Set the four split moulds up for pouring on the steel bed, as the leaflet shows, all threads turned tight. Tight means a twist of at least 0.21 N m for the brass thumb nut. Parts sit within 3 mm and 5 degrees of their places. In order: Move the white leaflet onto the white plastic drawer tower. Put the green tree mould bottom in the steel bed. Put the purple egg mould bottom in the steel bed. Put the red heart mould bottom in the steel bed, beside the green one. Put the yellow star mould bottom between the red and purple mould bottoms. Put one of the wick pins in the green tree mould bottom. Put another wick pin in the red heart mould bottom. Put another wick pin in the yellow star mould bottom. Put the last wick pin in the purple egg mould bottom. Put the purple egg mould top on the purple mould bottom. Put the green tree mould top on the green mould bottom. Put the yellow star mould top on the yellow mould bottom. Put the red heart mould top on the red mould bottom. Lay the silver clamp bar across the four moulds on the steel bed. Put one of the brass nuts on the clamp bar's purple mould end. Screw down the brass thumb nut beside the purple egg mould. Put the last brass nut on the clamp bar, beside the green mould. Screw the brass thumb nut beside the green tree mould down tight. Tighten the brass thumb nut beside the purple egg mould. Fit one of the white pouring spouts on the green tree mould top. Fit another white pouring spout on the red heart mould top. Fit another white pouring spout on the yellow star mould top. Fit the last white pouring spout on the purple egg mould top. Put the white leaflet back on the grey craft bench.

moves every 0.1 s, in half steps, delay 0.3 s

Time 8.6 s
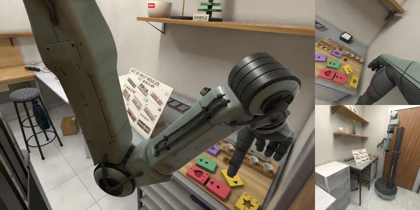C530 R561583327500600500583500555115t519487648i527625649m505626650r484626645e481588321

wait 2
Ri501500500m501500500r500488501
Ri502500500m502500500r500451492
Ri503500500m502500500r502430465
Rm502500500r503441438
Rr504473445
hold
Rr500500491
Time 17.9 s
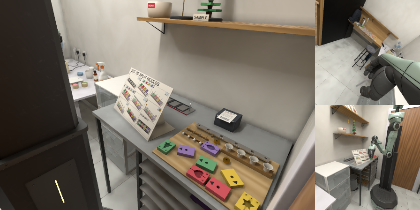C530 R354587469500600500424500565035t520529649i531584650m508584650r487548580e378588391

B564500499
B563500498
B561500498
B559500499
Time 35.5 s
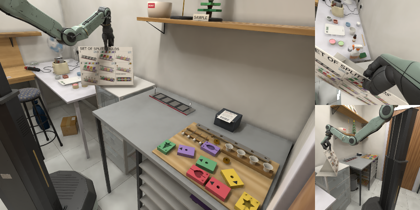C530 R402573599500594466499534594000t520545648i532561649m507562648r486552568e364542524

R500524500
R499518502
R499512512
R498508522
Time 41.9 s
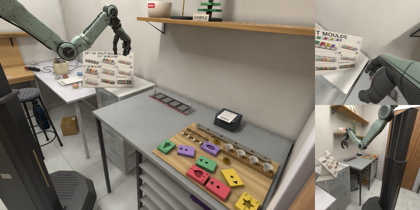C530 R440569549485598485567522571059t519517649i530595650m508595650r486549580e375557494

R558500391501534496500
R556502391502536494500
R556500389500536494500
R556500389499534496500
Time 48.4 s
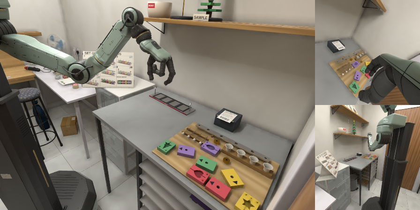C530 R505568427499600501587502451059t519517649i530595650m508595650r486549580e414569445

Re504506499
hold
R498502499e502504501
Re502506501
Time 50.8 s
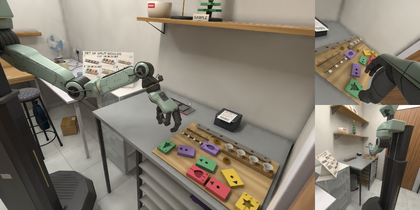C530 R515617409501600499575499434059t519517649i530595650m508595650r486549580e409588440

hold
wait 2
R501518498
R501538496
R502554494
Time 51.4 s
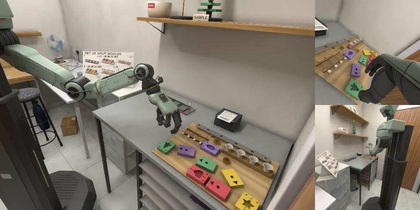C530 R515618408502600499575498434059t519517649i530595650m508595650r486549580e409589440

R504556493
R502548494
R501534496
R501520498
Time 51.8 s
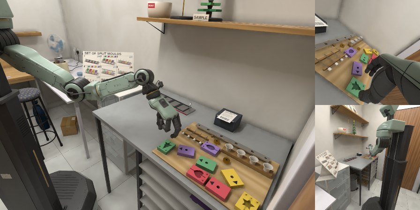C530 R516625407501600499575498434059t519517649i530595650m508595650r486549580e408591440

R500512500500502500500
R500506500
hold
hold
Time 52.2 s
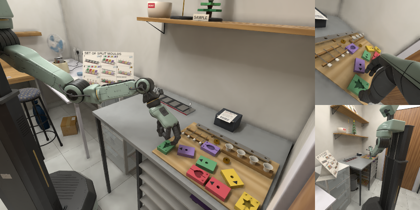C530 R516633406501600499575498434059t519517649i530595650m508595650r486549580e407592440

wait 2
R500520500
R500540500498498499500
R498548499
R500540500
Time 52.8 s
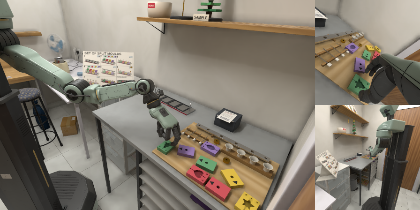C530 R516634406501600499574498433059t519517649i530595650m508595650r486549580e407592440

R500526500
R500514500
R500506500
hold
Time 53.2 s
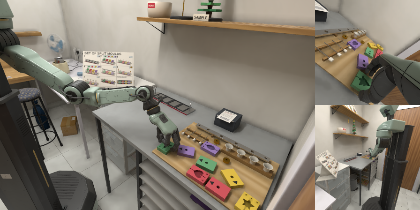C530 R516643406501600498575498434059t519517649i530595650m508595650r486549580e406594440

hold
Rt500504500i500496500m500497500
R498500499t500505500i500495500m500495500
Rt500505500i500495500
Rt500499500i500499500m500501500
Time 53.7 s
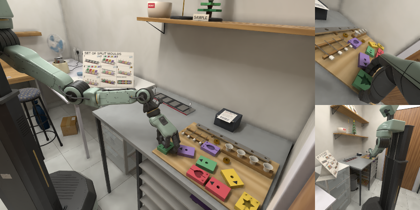C530 R516645406502600498575498434059t519517649i530595650m508595650r486549580e405594440

Rt500507499i500497499m500498499r500500499
Rt501514498i500494499m500495499r500500496
Rt501519497i499491499m500492498
Rr500500496
R499490504500498500500t501518497i499490498m500491498r500500497
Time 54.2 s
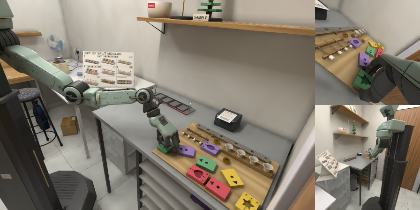C530 R516645406502600498575498434053t519520649i531592650m508592649r486549579e405594440

R499472512500494500500r500500497
R498464532500484500500r500501497
R496470563500468500500t502518497i499491499r500501497
R493482589502454501500
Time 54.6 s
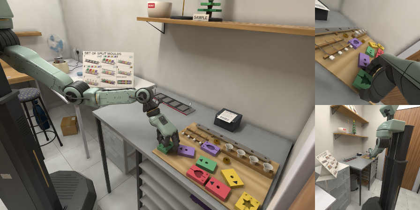C530 R516644407501600498576498435051t519521648i530591650m508591649r486549574e405595440

R492492601502446501500r500501497
R492500608500444500500
R492504608499444502500
R492504610501444502500r500501498
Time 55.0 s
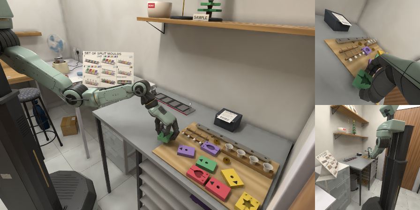C530 R515638422502600499590498457051t519521648i530591650m509591649r486550571e402600443

R492504608502444501500
R492504608502442501500
R492504608502442501500
R494504610504444501500
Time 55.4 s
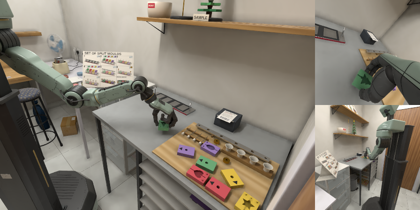C530 R513639446502600499600498499051t520521648i530591650m509591649r486551568e399604449

R494502608504444501500
R492504601502446501500
R492508591502452501500
R495510575502462501500
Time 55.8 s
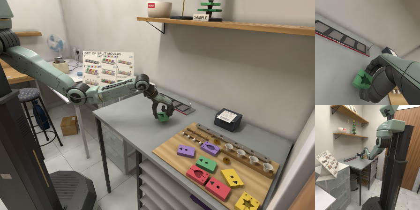C530 R512640470501600500591499541051t520521648i530591650m509591649r486551567e401603454

R497510551502474501500
R497512528502486501500
R499512510
R499510502502498499500
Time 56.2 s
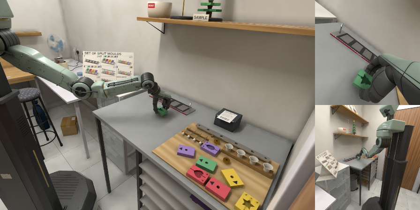C530 R510642488501600500573499568051t520521648i530591650m509591649r486551567e405597459

hold
R500500500500500500500
R500498500
hold
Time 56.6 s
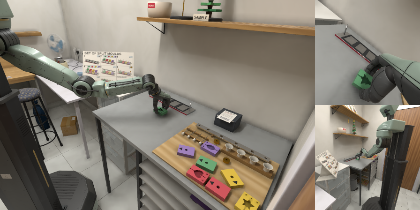C530 R510645490501600501570498572051t520521648i530591650m509591649r486551567e406595460

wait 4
R499498498
hold
hold
R500500500
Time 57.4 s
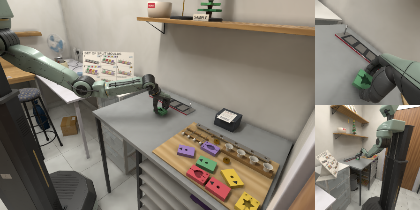C530 R510645490501600501570498571051t520521648i530591650m509591649r486551567e406595460

hold
R500506500
R500514500500498500500
R500514500
R500510500
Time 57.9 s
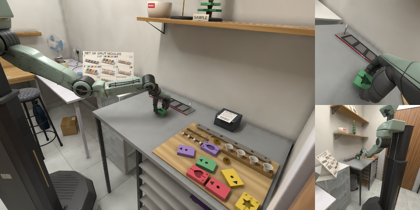C530 R510645490501600501570498571051t520521648i530591650m509591649r486551567e406595460

R500506500501500498500
hold
hold
Rt501509499i500495499m500496499
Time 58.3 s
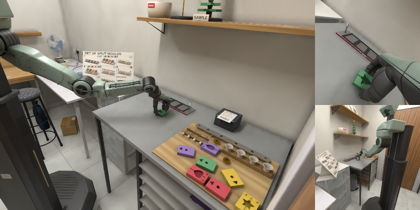C530 R510647490501600501569498572050t520521648i530591650m509591649r486551567e406595460

R498500499t500499500i500499500m500499500
Ri500501500m500501500
hold
R500500500t501500500i500501500m500501500
R500496500t500499500i500501500m500501500
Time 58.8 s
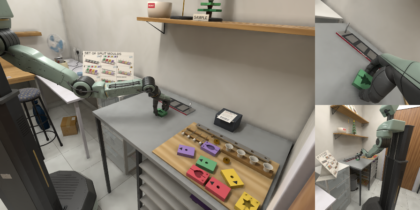C530 R510647490502600501569498572053t520519649i531591650m509592649r486551567e406595460

R499480502500508500500t500495500i500505500m500505500r500500501
R499462502500520500500t500491500i500508500m500508500r500498506
R500460500500536500500t500490500i500511500m500511500r500497508
R500468500500550500500r500497508
R499478502500556500500t500496500r500499506
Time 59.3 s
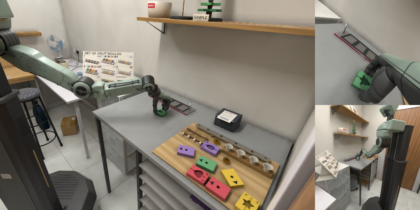C530 R510645490502600501572498569060t520516649i531595650m509596649r486551568e406596460

R499484502498558499500r500500504
R499488502498558499500
R499488502500558500500r500500502
R499488502500558500500
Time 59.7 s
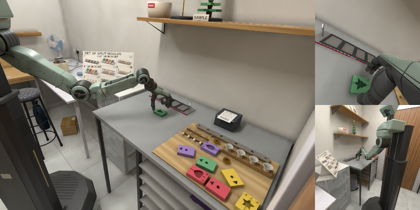C530 R510638490502600501593498537078t520507649i531605650m509605649r486548577e401603464

R499490502498558501500
R501492502498558501500
R501492502498558501500
R499494502498558499500
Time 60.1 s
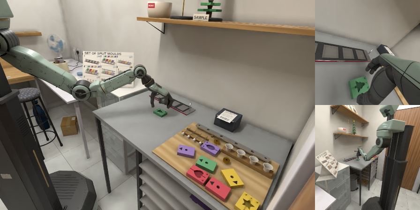C530 R510636490502600501600498494079t520507649i531605650m509605649r486548580e398605470

R500496500498558499500
R499500502498552501500
R499504502498542501500
R500508500498526499500
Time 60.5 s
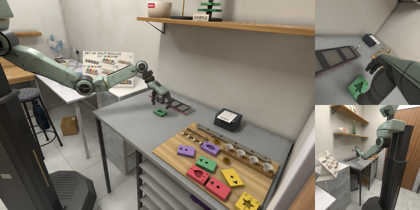C530 R510634490502600500587498452079t520507649i531605650m509605649r486548580e400600478

R498510499
R499506502500502500500
R500502500
hold
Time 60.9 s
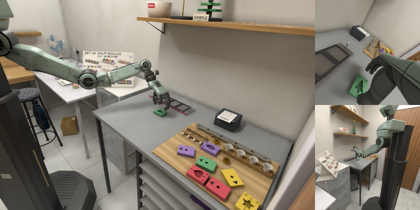C530 R510636490501600499572498430079t520507649i531605650m509605649r486548580e404593483

hold
hold
R498520499500498500500
R497540497
R499546498500498500500
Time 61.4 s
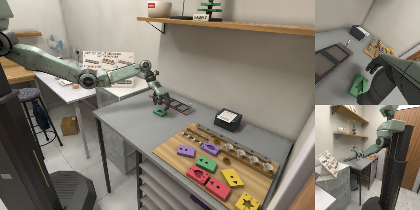C530 R510636490501600499571498430079t520507649i531605650m509605649r486548580e404593483

R501536498
R501528498
R498516499
R500506500
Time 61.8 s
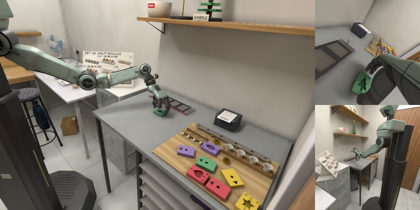C530 R510643490501600499572498431079t520507649i531605650m509605649r486548580e403594483

hold
hold
hold
Rt500504500i500496500m500497500
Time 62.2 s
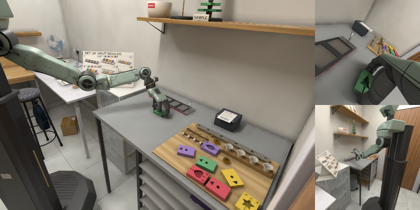C530 R510647490501600499572498431079t520507649i531605650m509605649r486548580e402595482

Rt500505500i500495500m500495500
Rt500505500i500495500
Rt499500500i500501500m499500500
Rt500507500i500497500m499498500r500500499
Rt501514500i500494500m500495500r500500496
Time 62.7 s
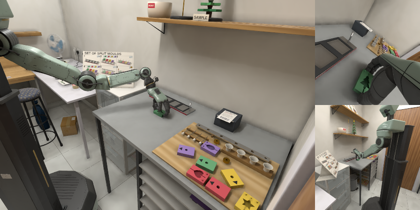C530 R510647490501600499572498431073t520509649i531601650m509602650r486548580e402595482

Rt501520499i499490500m500491499
Rt501518499r500500496
R496490501t501519498i499489499m500490498r500500497
R491472504498498499500r500500497
R480460513498492499500m500491499r500501497
R463458523499488498500i499491500r500501497
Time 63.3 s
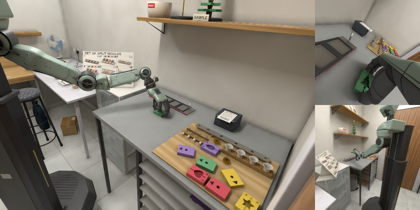C530 R510647490501600499572498431071t519511649i531601650m508601650r486548576e402595482

R449464528497484497500
R440468532495482497500r500501497
R432472538495480497500
R425474542497476495500
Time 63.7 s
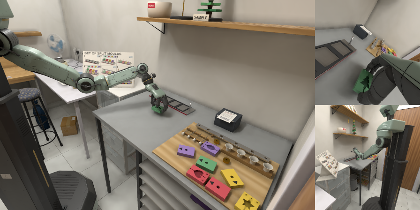C530 R506640492503600498576497435070t519511649i531601650m508601650r486549572e398601483

R417472546497474495500r500501498
R409470548495472495500
R403468553496470493500
R398468556496468493500
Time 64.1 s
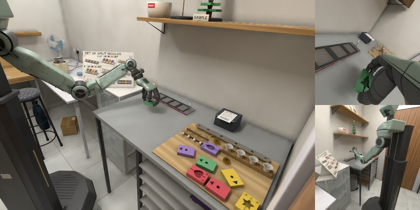C530 R491633500508600496585491448070t520511649i530601650m508601650r486550569e386613484

R396466557496468493500
R396466557498468493500
R396466557498468493500
R396466557498466493500
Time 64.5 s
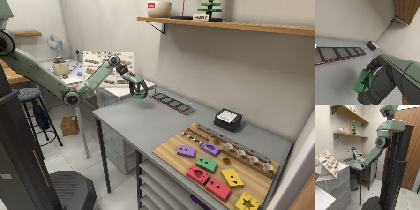C530 R471626512515599495593484468070t520511649i530601650m508601650r486551567e371624485

R396466557500466492500
R396468557502466492500
R396468557502466492500
R396466557500468492500
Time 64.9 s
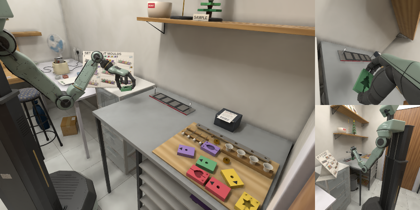C530 R448619524524597498597476493070t520511649i530601650m508601650r486551567e357631485

R398466558502468492500
R398466556502468492500
R408470550502470494500
R420474543503474497500
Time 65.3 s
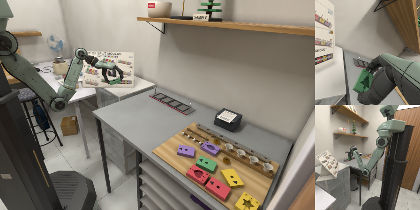C530 R426611536531595505594469516070t520511649i530601650m508601650r486551567e346635485

R439480534503480497500
R458486524502484499500
R475492516502490501500
R485494510502494501500
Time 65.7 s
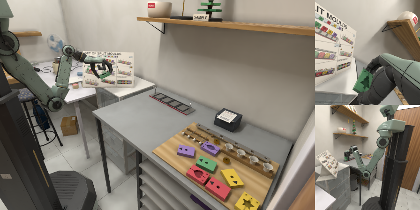C530 R406604547534593513586463535070t520511649i530601650m508601650r486551567e339636487

R492496506
hold
hold
hold
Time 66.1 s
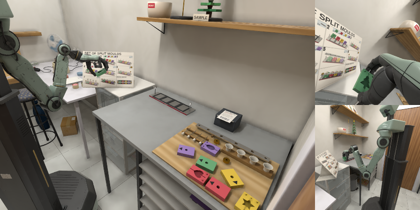C530 R399602551534592517582461542070t520511649i530601650m508601650r486551567e337636488

B500500501
B500500505
B500500513
B500500522
R498500501 B500500530
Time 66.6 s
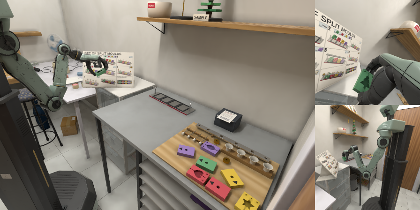C530 R398602552534592518582462542070t520511649i530601650m508601650r486551567e337636488

B500500536
B500500543
B500500549
R498498499 B500500555
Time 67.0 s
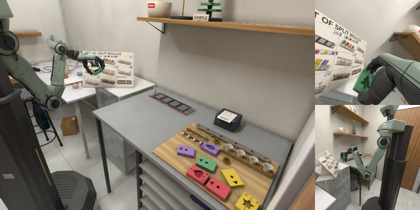C530 R390602557533592520579462548070t520511649i530601650m508601650r486551567e334636489

B500500559
B500500562
B500500564
B500500566
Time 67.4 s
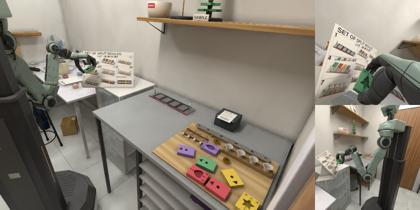C530 R370602567529592525570462560070t520511649i530601650m508601650r486551567e326636490

B500500567
B500500566
B500500564
R500500500 B500500561
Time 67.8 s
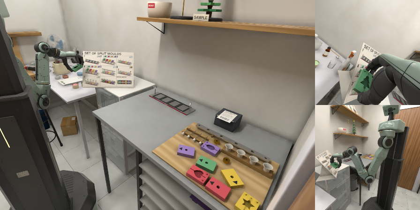C530 R343602574524592530557462572070t520511649i530601650m508601650r486551567e315636490

B500500557
B500500553
Rt500518499r500501500 B500500547
B500500541
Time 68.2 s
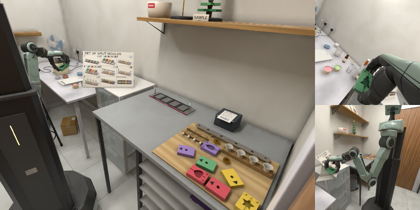C530 R316602576518592534542462582070t520511649i530601650m508601650r486551567e304636488

B500500534
B500500527
B500500519
B500500511
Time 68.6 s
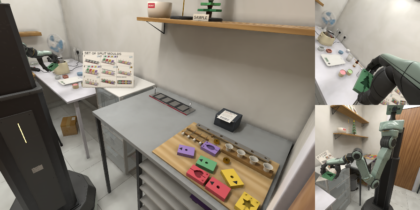C530 R297602574513592536531462587071t519511649i530601650m508601650r486552567e297636485

R503500501 B499500503
B494500500
B486500499
B477500499
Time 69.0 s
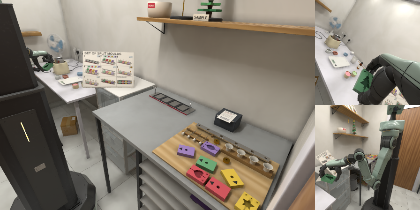C530 R290602572511592537526461589071t519511649i530601650m508601650r486552567e294636484

B469500499
B461500499
B455500499
B450500499
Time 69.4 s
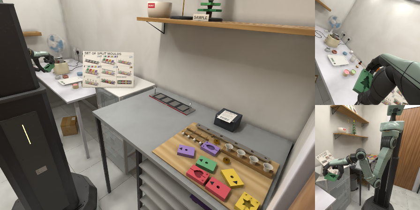C530 R296602568511592537526462589071t519511649i530601650m508601650r486552567e298636480

B445500499
B441500499
B439500499
B439500499
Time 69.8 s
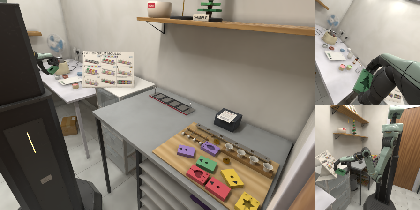C530 R311602554511592537526462588071t519511649i530601650m508601650r486552567e312636467

B439500499
B440500499
B442500499
B446500499
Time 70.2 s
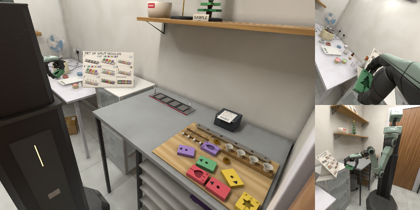C530 R331602535511592537527462588071t519511649i530601650m508601650r486552567e332636449

B452500499
R498500501 B458500500
B464500500
B471500500
